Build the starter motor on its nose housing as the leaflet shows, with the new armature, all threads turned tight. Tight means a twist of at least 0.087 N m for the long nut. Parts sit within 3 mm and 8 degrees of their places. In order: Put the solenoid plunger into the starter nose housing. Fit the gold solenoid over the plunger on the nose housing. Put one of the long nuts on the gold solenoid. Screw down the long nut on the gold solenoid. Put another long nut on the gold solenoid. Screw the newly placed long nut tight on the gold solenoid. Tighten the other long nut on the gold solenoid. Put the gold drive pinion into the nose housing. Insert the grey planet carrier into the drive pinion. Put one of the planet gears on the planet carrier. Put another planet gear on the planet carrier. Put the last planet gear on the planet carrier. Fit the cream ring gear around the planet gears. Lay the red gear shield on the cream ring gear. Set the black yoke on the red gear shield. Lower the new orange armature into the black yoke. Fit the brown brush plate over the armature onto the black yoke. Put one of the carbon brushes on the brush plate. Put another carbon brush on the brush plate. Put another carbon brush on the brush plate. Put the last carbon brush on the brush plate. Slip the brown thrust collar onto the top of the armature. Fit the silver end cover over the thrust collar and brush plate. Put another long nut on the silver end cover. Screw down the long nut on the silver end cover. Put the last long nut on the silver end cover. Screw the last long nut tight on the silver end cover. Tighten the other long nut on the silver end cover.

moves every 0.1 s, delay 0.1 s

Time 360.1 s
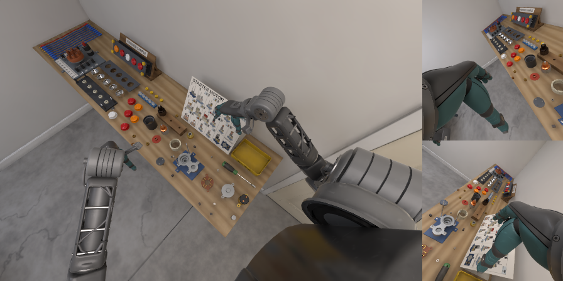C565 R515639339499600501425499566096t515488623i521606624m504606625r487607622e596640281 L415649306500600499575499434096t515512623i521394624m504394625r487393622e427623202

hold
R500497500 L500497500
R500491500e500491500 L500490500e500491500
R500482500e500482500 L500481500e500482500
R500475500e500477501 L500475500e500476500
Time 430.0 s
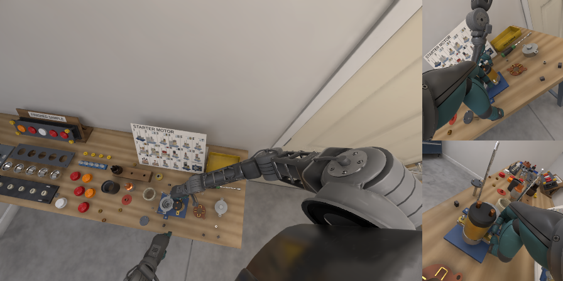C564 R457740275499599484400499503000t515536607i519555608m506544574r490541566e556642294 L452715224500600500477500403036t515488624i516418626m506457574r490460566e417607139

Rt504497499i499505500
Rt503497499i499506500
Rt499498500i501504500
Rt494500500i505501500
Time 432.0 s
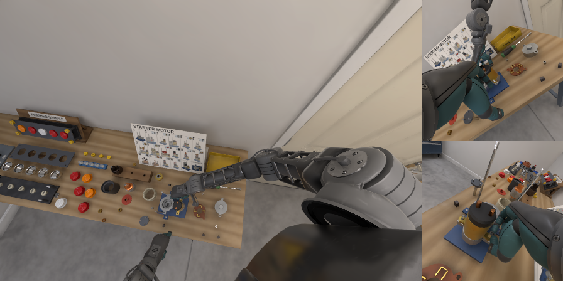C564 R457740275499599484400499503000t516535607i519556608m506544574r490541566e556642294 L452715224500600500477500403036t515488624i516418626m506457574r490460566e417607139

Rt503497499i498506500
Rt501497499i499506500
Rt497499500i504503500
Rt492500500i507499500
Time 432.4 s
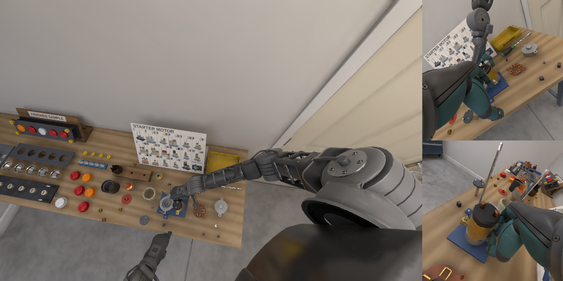C564 R457740274499599484400499503005t517533606i519562608m506544574r490541566e556643294 L452715224500600500477500403036t515488624i516418626m506457574r490460566e417607139

Rt490501500i509496500
Rt493502500i506495500
Rt499504500i501494499
Rt504508499i496491497
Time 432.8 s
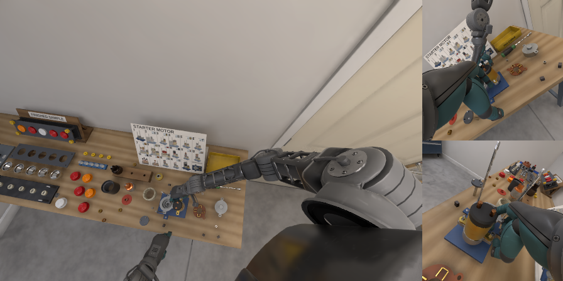C564 R457740275499599484400499504001t508535606i528558609m506544574r490541566e556643294 L451715224500600500477500403036t515488624i516418626m506457574r490460566e417607139

Rt506509498i494490496
Rt506506498i496493497
hold
Rt507504498i497495497
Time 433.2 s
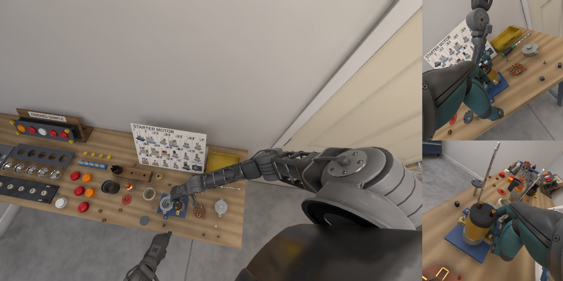C564 R457740275499599484400499503000t509539606i525554608m506544574r490541566e556643294 L451715224500600500477500403036t515488624i516418626m506457574r490460566e417607139

hold
Rt508504498
Rt508505497i497495497
Rt509505497
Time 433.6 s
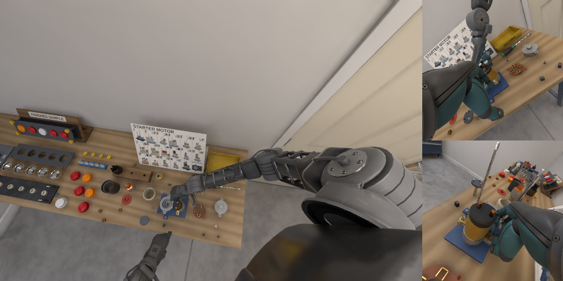C564 R457740275499599484400499503000t511537606i522555608m506544574r490541566e556642294 L452715224500600500477500403036t515488624i516418626m506457574r490460566e417607139

hold
Rt508506496i500495497
Rt505498499i499503500
Rt504497499i498506500
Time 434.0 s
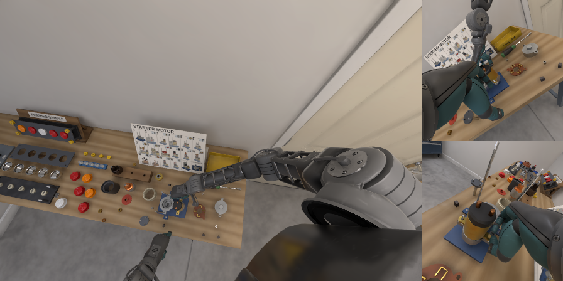C564 R457740275499599484400499503000t516535606i519556608m506544574r490541566e556642294 L452715224500600500477500403036t515488624i516418626m506457574r490460566e417607139

Ri499506500
Rt498498500i502503500
Rt493500500i506500500
Rt490501500i508497500
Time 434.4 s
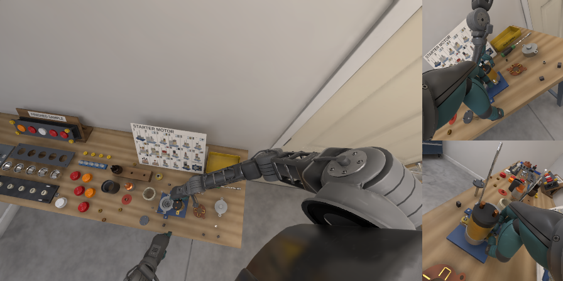C564 R457740274499599484400499503006t515532606i521561608m506544574r490541566e556643294 L452715224500600500477500403036t515488624i516418626m506457574r490460566e417607139

Rt491502500i507496500
Rt496503500i503495499
Rt502506499i498492498
Rt506509498i495490497
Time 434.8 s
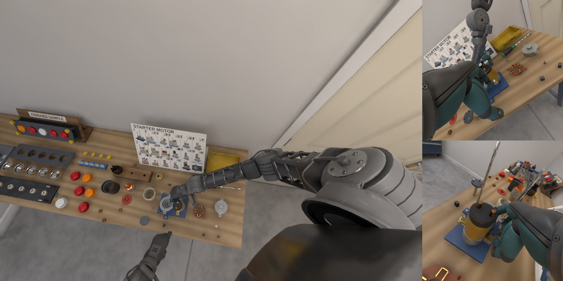C564 R457740275499599484400499504000t508536606i527557608m506544574r490541566e556643294 L451715224500600500477500403036t515488624i516418626m506457574r490460566e417607139

Rt507507498i495492497
hold
Rt507504498
hold
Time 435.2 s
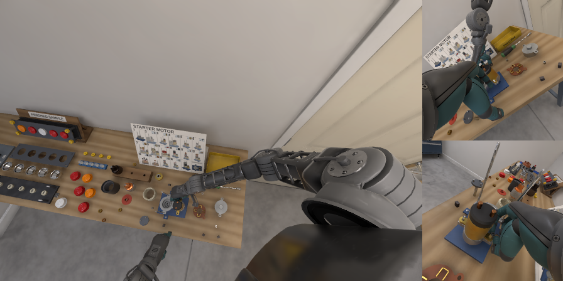C564 R457740275499599484400499503000t509538606i524554608m506544574r490541566e556643294 L452715224500600500477500403036t515488624i516418626m506457574r490460566e417607139

Rt508504497i497495496
Rt508505497
Rt508505497i497495497
Rt509506496
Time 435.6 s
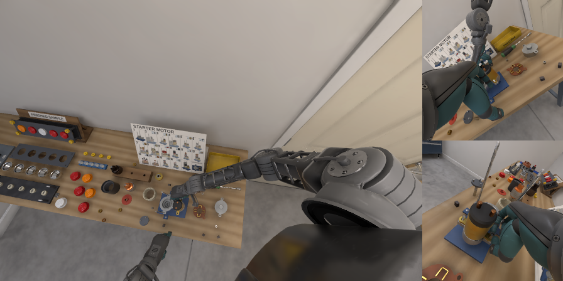C564 R457740275499599484400499503000t512536606i520555608m506544574r490541566e556642294 L452715224500600500477500403036t515488624i516418626m506457574r490460566e417607139

hold
Rt505499499i500502500
Rt503498499i499504500
Rt502497500i499506500
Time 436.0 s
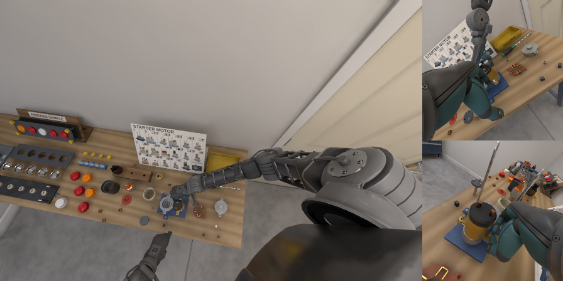C564 R457740274499599484400500503002t518534606i519558608m506544574r490541566e556643294 L452715224500600500477500403036t515488624i516418626m506457574r490460566e417607139

Rt500498500i501504500
Rt495499500i504502500
Rt491501500i508498500
Rt490502500i508496500
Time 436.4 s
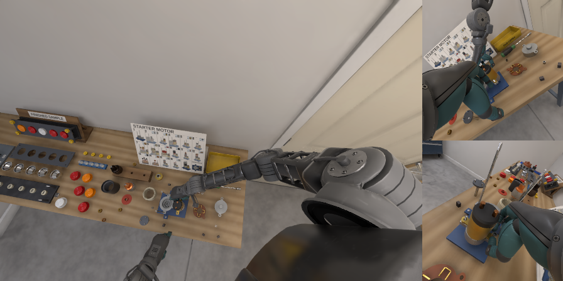C564 R457740274499599484400499503005t513532606i523561608m506544574r490541566e556643294 L452715224500600500477500403036t515488624i516418626m506457574r490460566e417607139

Rt494503500i505495500
Rt500505499i500493498
Rt505508499i496491497
Rt506509498i494490496
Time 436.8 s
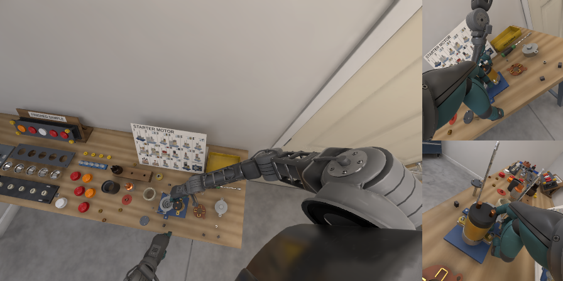C564 R457740275499599484400499504000t510538606i526554607m506544574r490541566e556643294 L451715224500600500477500403036t515488624i516418626m506457574r490460566e417607139

Rt506505499i496494498
hold
Rt507503498i497495497
hold
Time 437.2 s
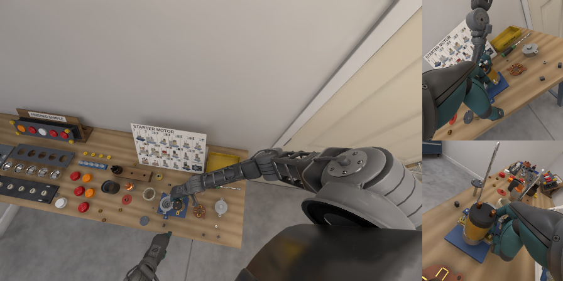C564 R457740275499599484400499503000t510539606i524554608m506544574r490541566e556643294 L451715224500600500477500403036t515488624i516418626m506457574r490460566e417607139

Rt508504497i497496496
Rt508504497
Rt509505497i498495497
hold
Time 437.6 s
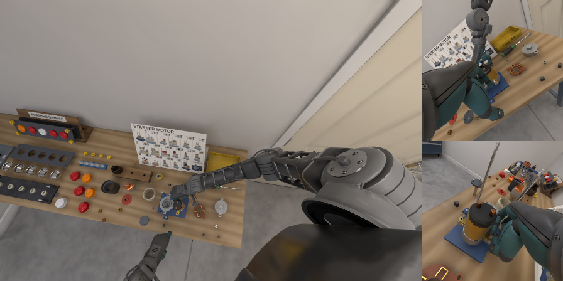C564 R457740275499599484400499503000t512537606i521555607m506544574r490541566e556642294 L452715224500600500477500403036t515488624i516418626m506457574r490460566e417607139

Rt508506497
Rt505504497i500496498
Rt504500498i499502499
Rt504497499i499506500
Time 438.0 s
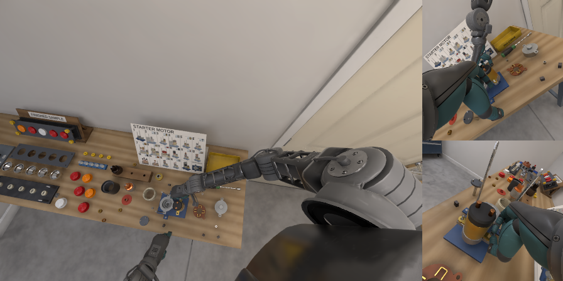C564 R457740275499599484400499503000t516535606i519556608m506544574r490541566e556642294 L452715224500600500477500403036t515488624i516418626m506457574r490460566e417607139

Rt503497500
hold
Rt500499500
Rt499499500
Rt500500501
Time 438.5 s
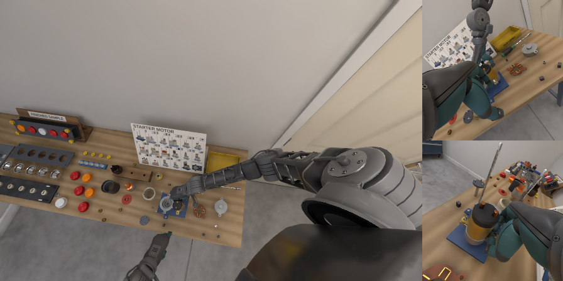C564 R457740274499599484400499503007t519531606i518562608m506544574r490541566e556643294 L452715224500600500477500403036t515488624i516418626m506457574r490460566e417607139

Rt500499500i500501500
Rt499499500i499502500m500500501
hold
Rt499505500i500495500
Rt500505500i501495500
Ri501495500
Rt500497500i501495500
